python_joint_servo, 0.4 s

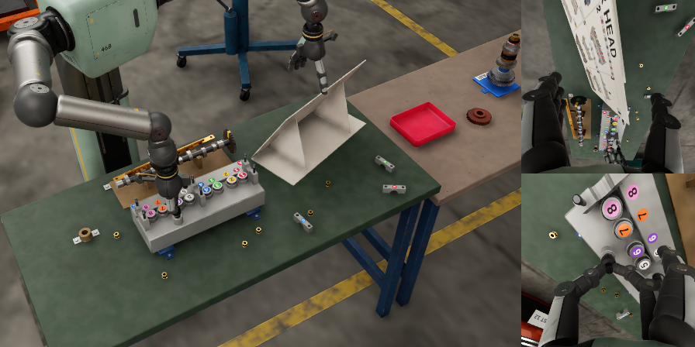R joints 101 32 -117 97 -64 9 20, 542 -161 149, -3 7 -100, -70 72 7, 6, tips 0 -11 144, 23 77 145, 0 13 146, -23 78 145. L joints 134 45 -140 92 -73 28 -66, 564 391 322, 1 0 -100, 97 -24 1, 126, tips 0 76 145, 23 -74 147, 0 -74 147, -23 -74 147. Torso joints 854. Base. Camera 1505 -796 1438, -49 50 -72, 72 70 0
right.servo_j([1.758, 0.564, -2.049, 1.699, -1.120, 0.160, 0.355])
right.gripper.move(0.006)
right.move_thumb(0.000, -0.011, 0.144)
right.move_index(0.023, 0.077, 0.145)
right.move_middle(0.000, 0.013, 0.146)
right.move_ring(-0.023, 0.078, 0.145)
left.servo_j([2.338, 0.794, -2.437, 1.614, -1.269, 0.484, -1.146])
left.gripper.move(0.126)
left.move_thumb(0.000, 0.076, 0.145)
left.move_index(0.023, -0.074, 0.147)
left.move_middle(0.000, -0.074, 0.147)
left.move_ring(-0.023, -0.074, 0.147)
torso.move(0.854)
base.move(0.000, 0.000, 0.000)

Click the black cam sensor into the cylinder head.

right.servo_j([1.747, 0.561, -2.053, 1.692, -1.113, 0.151, 0.351])
right.gripper.move(0.000)
right.move_thumb(0.000, 0.015, 0.128)
right.move_index(0.023, 0.078, 0.145)
right.move_middle(0.000, -0.029, 0.116)
